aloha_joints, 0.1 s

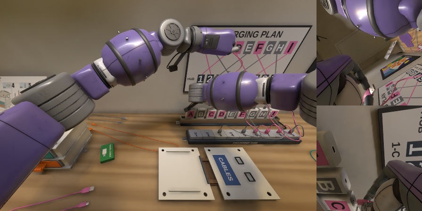R joints 134 27 -121 77 40 -78 53, 702 -289 127, 8 -76 -64, 99 -2 14, 0, tips 15 37 124, 17 53 126, 6 45 62, -10 44 56. L joints 124 5 -67 67 114 -28 -117, 639 -228 400, 79 -61 -5, 61 79 0, 4, tips 17 -34 106, 19 -60 107, 6 -45 63, -10 -43 57. Torso joints 340. Base. Head 0 33. Camera 199 0 441, 84 0 -54, 0 -100 0
[2.165, 0.092, -1.175, 1.174, 1.988, -0.484, -2.049, 0.04, 0.017, -0.034, 0.106, 0.019, -0.060, 0.107, 0.006, -0.045, 0.063, -0.010, -0.043, 0.057, 2.347, 0.478, -2.119, 1.345, 0.699, -1.361, 0.921, 0.00, 0.015, 0.037, 0.124, 0.017, 0.053, 0.126, 0.006, 0.045, 0.062, -0.010, 0.044, 0.056, 0.340, 0.000, 0.000, 0.000, -0.001, 0.571]

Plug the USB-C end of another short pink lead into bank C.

[2.165, 0.093, -1.175, 1.175, 1.987, -0.484, -2.048, 0.00, 0.017, -0.038, 0.104, 0.019, -0.056, 0.106, 0.006, -0.045, 0.063, -0.010, -0.043, 0.057, 2.351, 0.477, -2.116, 1.348, 0.703, -1.365, 0.917, 0.00, 0.018, 0.048, 0.120, 0.018, 0.042, 0.122, 0.006, 0.045, 0.062, -0.010, 0.044, 0.056, 0.340, 0.000, 0.000, 0.000, -0.001, 0.571]
